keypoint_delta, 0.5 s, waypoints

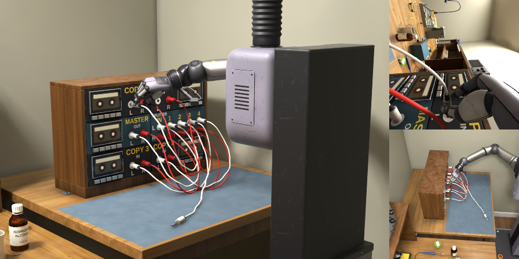R -170 266 1778, -66 71 23, -66 -41 -63, 2, tips 14 30 105, 13 51 106, 6 38 53, -8 36 47. Base. Camera 1334, 0 19 98, 100 0 0

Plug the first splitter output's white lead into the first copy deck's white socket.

R498501502497497499502501505t502528487i505473486m500500500r500500500
